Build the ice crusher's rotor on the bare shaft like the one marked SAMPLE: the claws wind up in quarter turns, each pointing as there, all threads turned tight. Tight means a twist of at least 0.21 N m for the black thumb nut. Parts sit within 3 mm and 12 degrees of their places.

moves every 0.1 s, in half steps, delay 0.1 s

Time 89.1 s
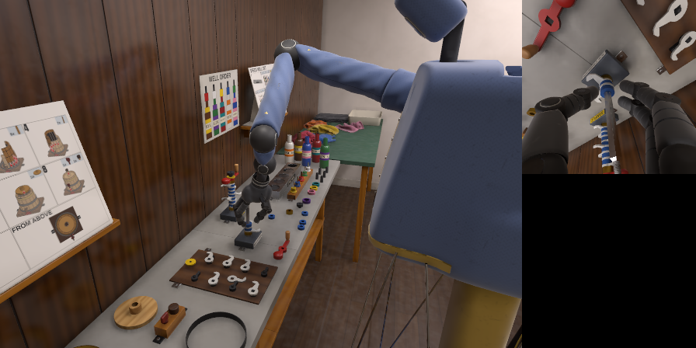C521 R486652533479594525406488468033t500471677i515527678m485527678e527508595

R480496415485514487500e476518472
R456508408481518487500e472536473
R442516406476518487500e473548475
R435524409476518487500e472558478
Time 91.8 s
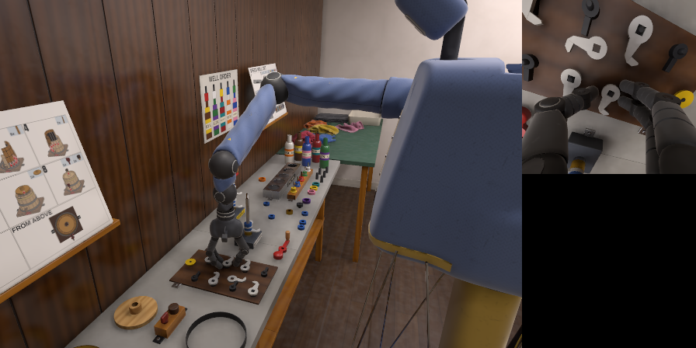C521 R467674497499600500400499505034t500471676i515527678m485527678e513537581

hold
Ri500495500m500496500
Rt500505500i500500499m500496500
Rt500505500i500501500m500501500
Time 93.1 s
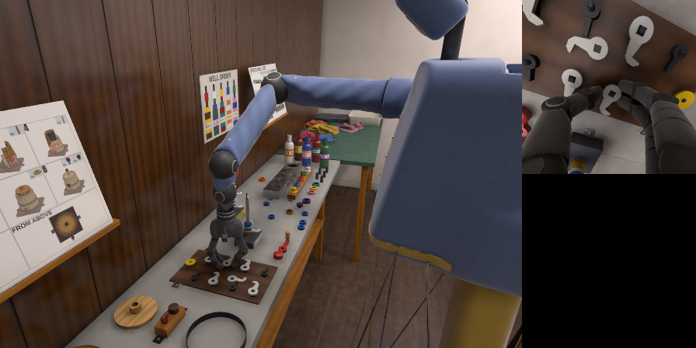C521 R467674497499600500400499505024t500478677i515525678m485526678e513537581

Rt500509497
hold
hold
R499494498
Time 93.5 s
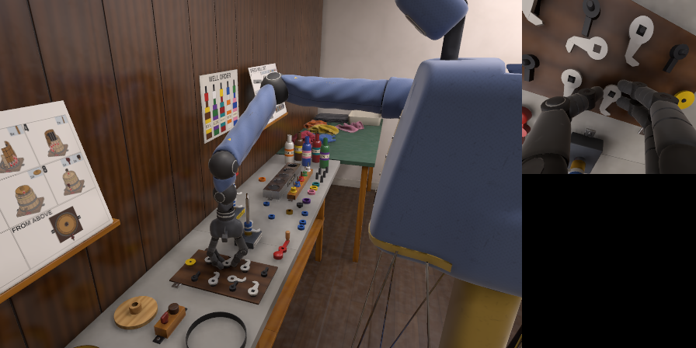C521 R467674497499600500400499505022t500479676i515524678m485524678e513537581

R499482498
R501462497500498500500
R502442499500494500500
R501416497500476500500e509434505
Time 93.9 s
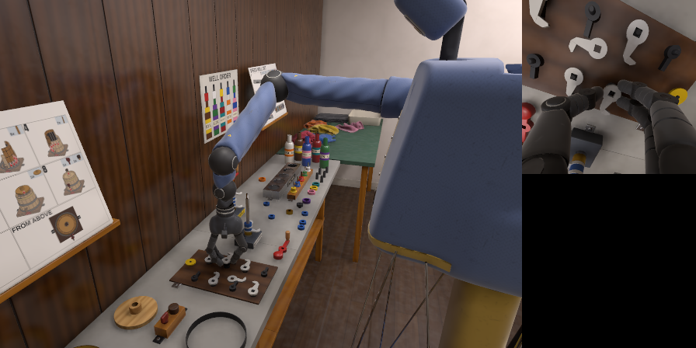C521 R467669497499600500400499504022t500479676i515524678m485524678e514535581

R501396497500456500500e512414501
R501386497502440499500e515398495
R500388500502430499500e520400495
R502392504501426497500e524406500
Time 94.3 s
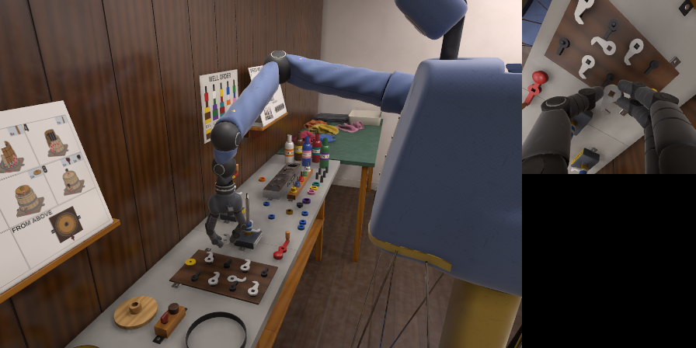C521 R467648497498600500404498471022t500479676i515524678m485524678e517518582

R505398511501426497500e529412504
R509410520501430497500e533418509
R511420532501432497500e539424517
R519438551501432497500e545436530
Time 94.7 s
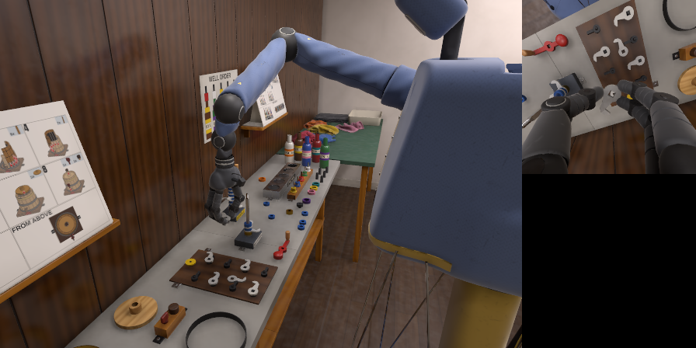C521 R468628501499600500432499427022t500479676i515524678m485524678e523498583

R525458568501432497500e552448544
R531478585499430498500e557462555
R535492598502430499500e559470560
R538502599502438499500e558480561
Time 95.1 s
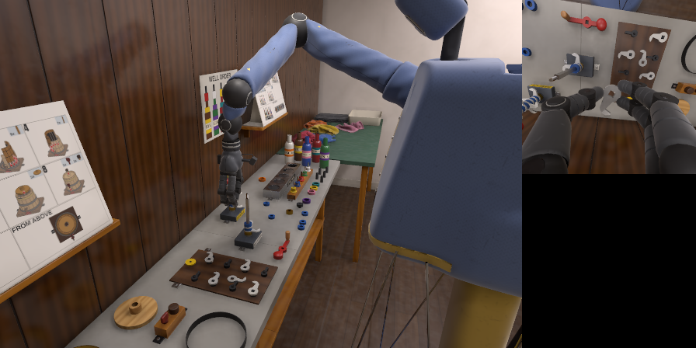C521 R474621517500600499476499403022t500480676i515524678m485524678e534486591

R534506590502450499500e551488556
R527508567502468499500e538496544
R518504542502486499500e524500528
R509502518e511502515
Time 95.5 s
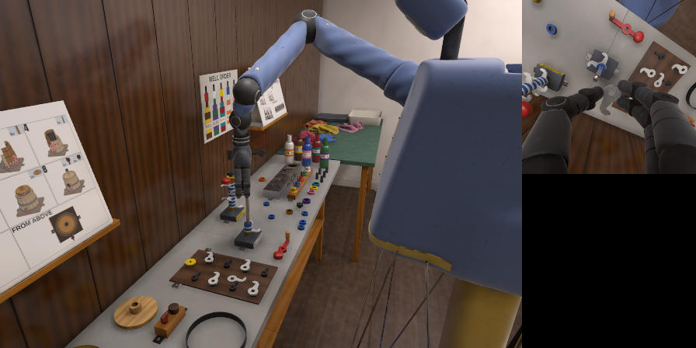C521 R480622534499600500508500400022t500479676i515524678m485524678e545482603

hold
hold
hold
hold
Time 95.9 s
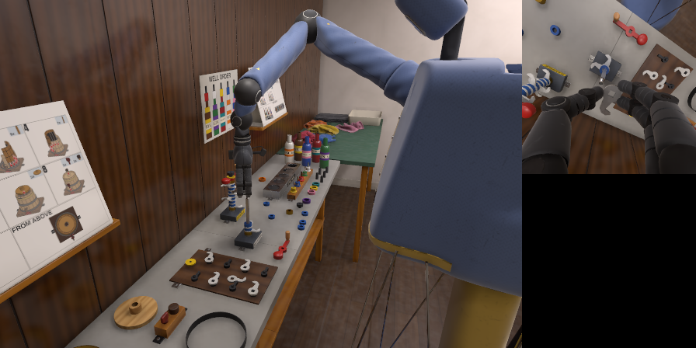C521 R480623536500600500508500400022t500480676i515524678m485524678e546482604

hold
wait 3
R509500514
R516504530500502500500
R514510529
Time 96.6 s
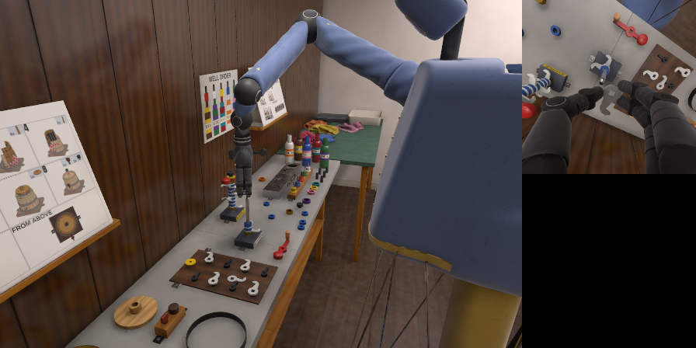C521 R481623537500600500508500400022t500480676i515524678m485524678e547482605

R508514516
R503518501
R500520496
R502524495e489518501
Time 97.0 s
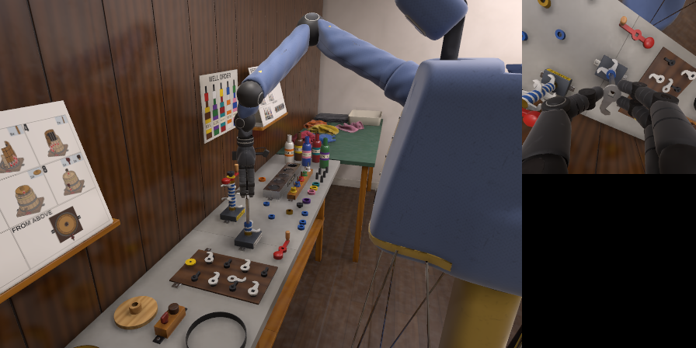C521 R483626542500600500507500400022t500480676i515524678m485524678e549485609

R501528497e490518502
R501526497
R501522497
R501528497499500507500
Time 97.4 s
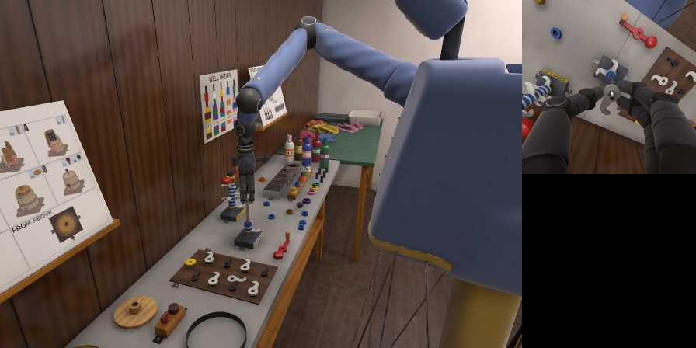C521 R483632541500600500507500400022t500480676i515524678m485524678e546488609

R504538498498500514500
R506548499499500525500
R505552497498500534500e521548545
R507554497496500539500e528552551
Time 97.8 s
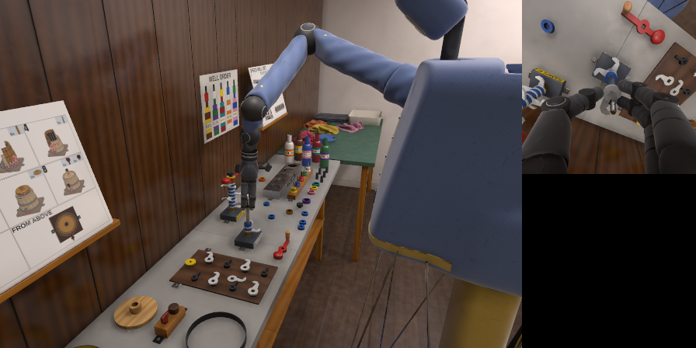C521 R483640541491600499507500400022t500480676i515524678m485524678e547494613

R507552497496500539500e529562553
R505548496498500528500e518568542
R503546496499500516500e509576533
R500536496e510570531
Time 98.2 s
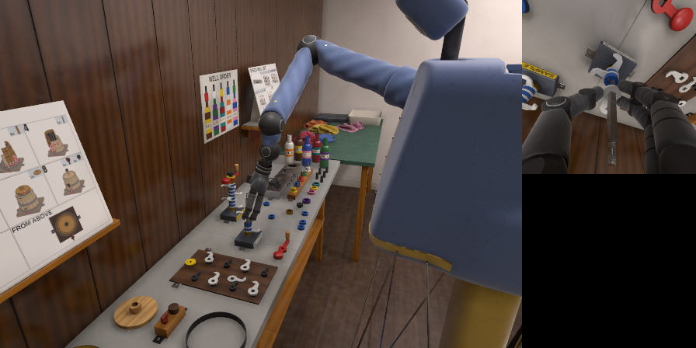C521 R484651541467594498507500400022t500480676i515524677m485524678e551505622

R500526496e509558524
R500512496e507534514
Re503516507
hold
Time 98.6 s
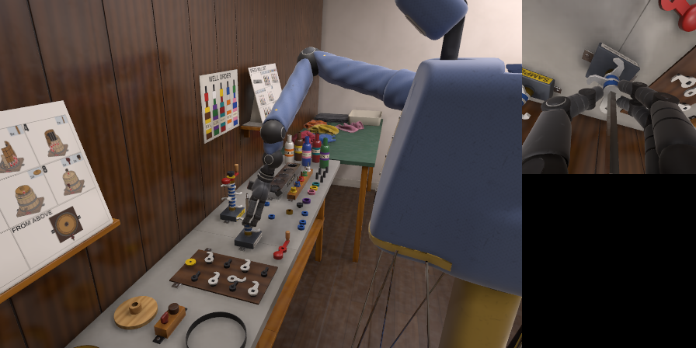C521 R484657541464593497507500400022t500480676i515524677m485524677e552515626

hold
Rt500506498i500495499
Rt500502500i500498500m500498500
Rt500499500i500501500m500501500
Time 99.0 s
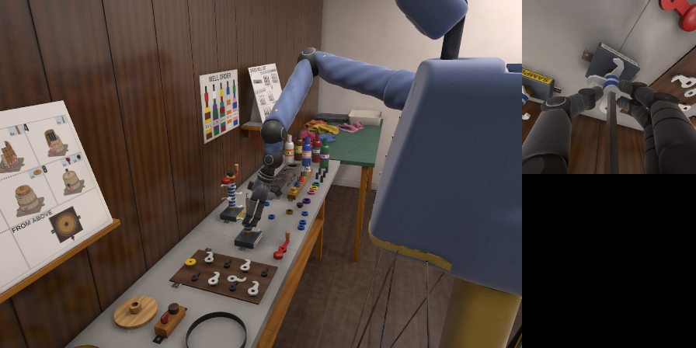C521 R484657541464593497507500400022t500479677i515524677m485524677e552516626

Rt500498500i500502500m500503500
Rt500497500i500504500m500504500
Ri500504500
Rt500498500m500500499
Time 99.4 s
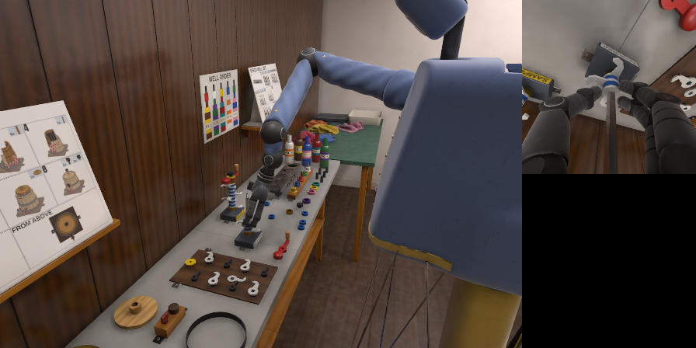C521 R483657541464593497507500400028t500476677i515527678m485527678e552516626

Rt500496499i500500501m500499500
Ri500499500m500500501
Rt500497500
R502496499t500499500i500498500m500499500
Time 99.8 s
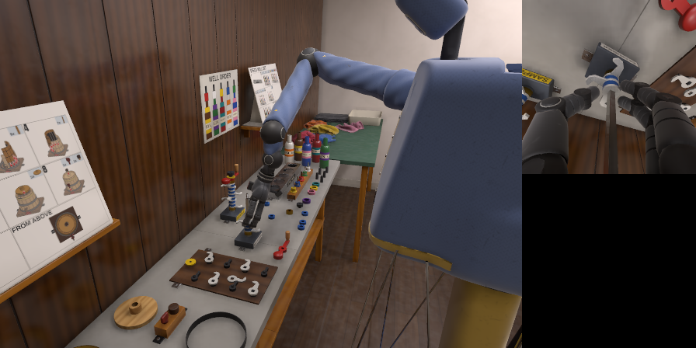C521 R484657541464593497507500400033t500472676i515528678m485527678e552516626

R513484498i500499500m500499500
R526472499501500497500
R545468501500498496500
R554474506501498493500
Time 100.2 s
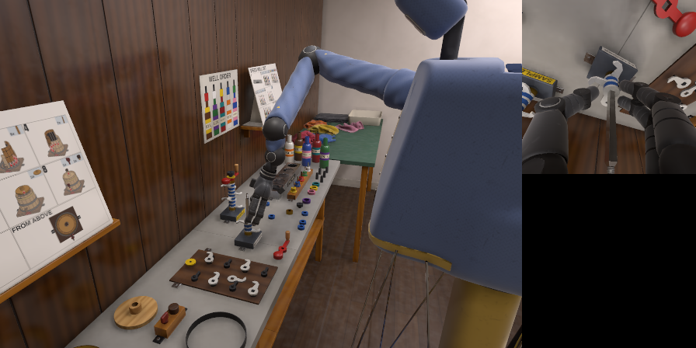C521 R487654542465594497507500400033t500472676i515527678m485527678e554514627

R554486525502498490500
R547496548500496487500e553488532
R540506576500496480500e566492542
R533512597500494478500e575520551
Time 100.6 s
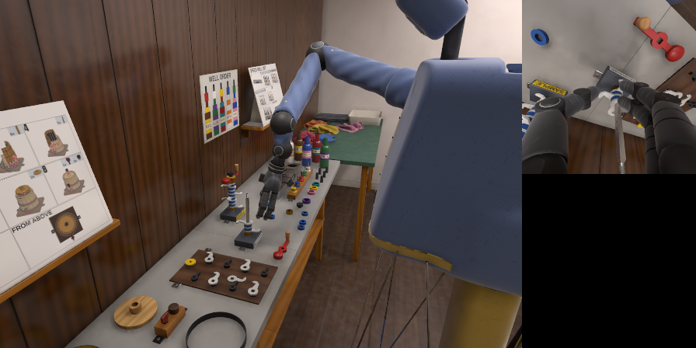C521 R498652549472596497509499400032t500472676i515527678m485527678e562510632

R529518608501494475500e574540554
R525522614503494474500e559534541
R518522609504494476500e550544536
R516524599503494479500e537546527
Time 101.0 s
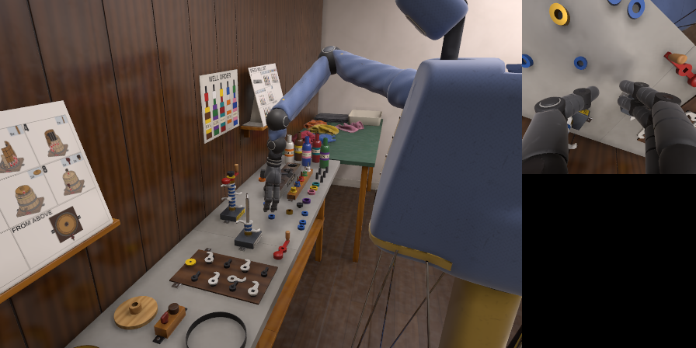C521 R504656573489599497514498401032t500471676i515527678m485527678e577514642

R513528580503496483500e524528518
R509528557502498490500e507518506
R507530530504498494500e500518504
R502526510e494516501
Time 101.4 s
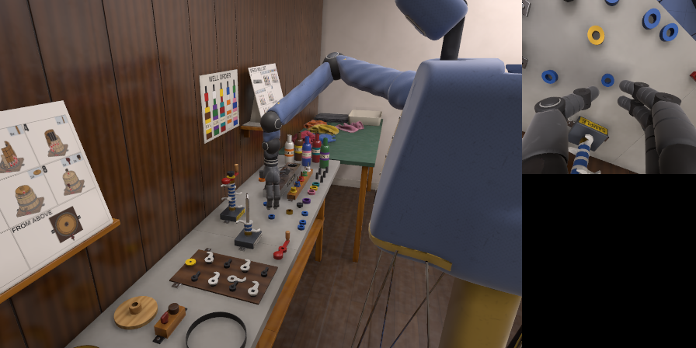C521 R507662588500600497516497401033t500471676i515527678m485527678e583521646

R500516500
hold
hold
hold
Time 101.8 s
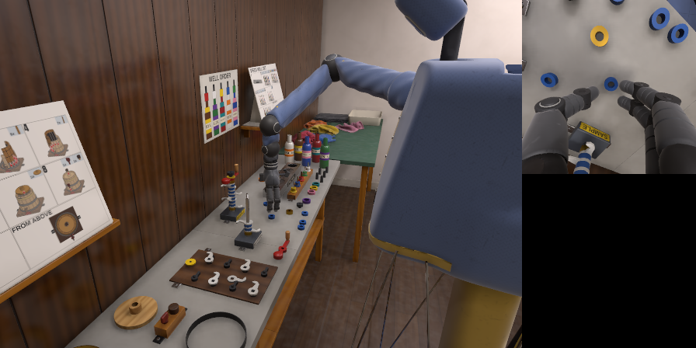C521 R507666589500600498516498401033t500471676i515527678m485527678e582523645

hold
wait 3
R500508496500490500500e503528505
R500520496500478500500e504548509
R500530496500476500500e501548506
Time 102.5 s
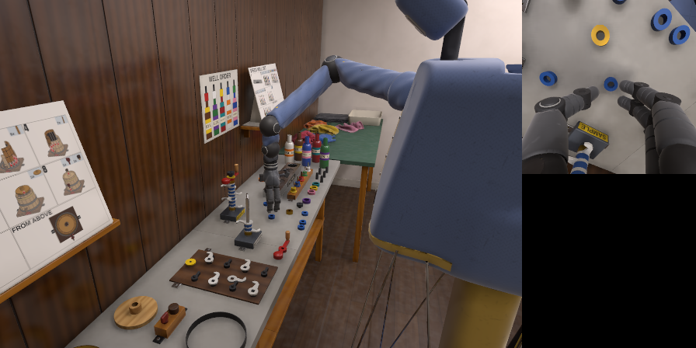C521 R507667589501600498521498402033t500471676i515527678m485527678e582524646

R500530496500480500500e496530502
R500526496500488500500e493520499
R500522496
R500520496
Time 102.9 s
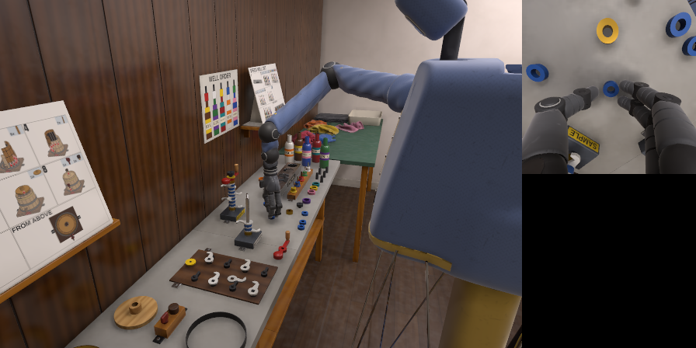C521 R507673589501600498533497406033t500471676i515527678m485527678e581531646

R501518497
hold
Rt500500501
Rt500503501i500496500m500495500
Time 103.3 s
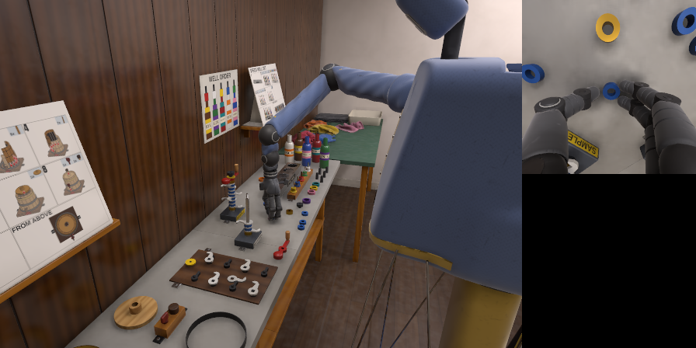C521 R507676589501600498533498406032t500472676i515527678m485526678e580533646

hold
Rt500504500i500496500m500495500
R502506495t500504500i500495500m500495500
Rt500504500m500495500
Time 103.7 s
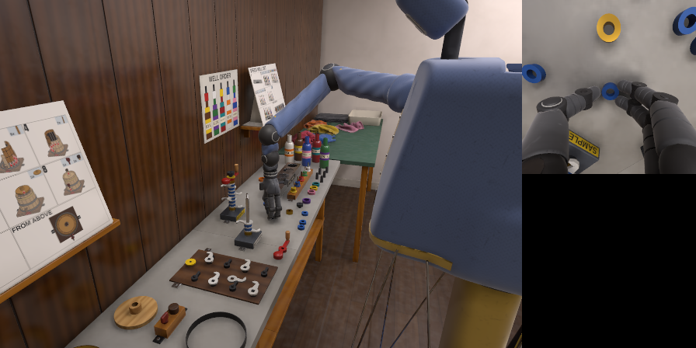C521 R507676589500600499533499405025t500474676i515523678m485521678e580533646

Rt500504500i500496500m500495500
Rt500499500i500500501m500494500
Rt500502499i500499499m500498499
Rt500505498i500497498m500497498
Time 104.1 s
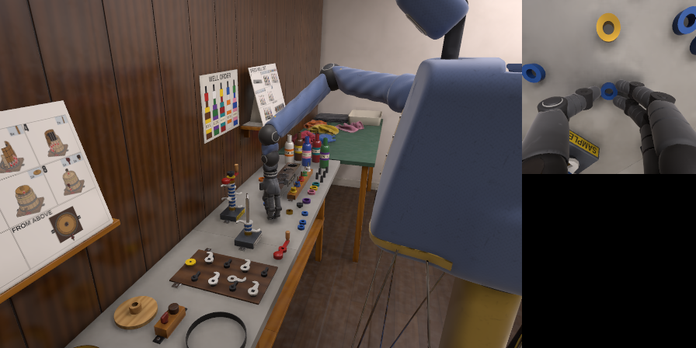C521 R507676589500600499533499406022t500474677i515520678m485518679e579533646

Rm500498499
Rt500505499
Ri500498500
hold
hold
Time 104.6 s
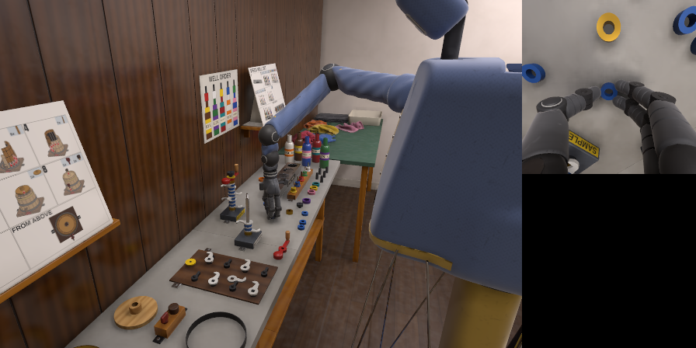C521 R507676589500600499533499405021t500475676i515519677m485518678e580533646

R503496496
R503484496
R503466496
R499448494
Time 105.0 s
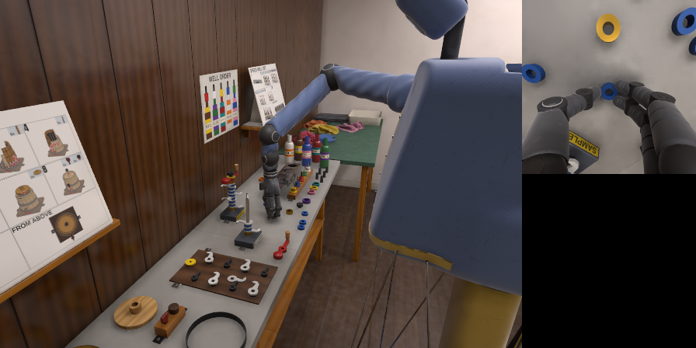C521 R507675589501600498533498406021t500475676i515519678m485518678e580533646

R491426480e503456496
R482406466e490442487
R469394448e475440479
R460390435502500499500e461438470
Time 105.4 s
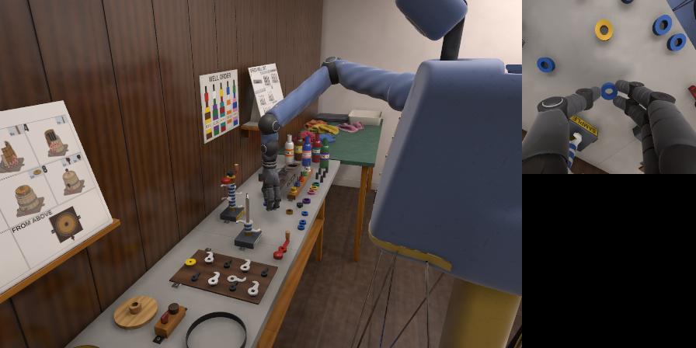C521 R505661585500600498533498406021t500475676i515519678m485518678e580524645

R457394427e454440464
R456396426502500499500e452440459
R455398424e450442455
R453404420502500499500e447444450
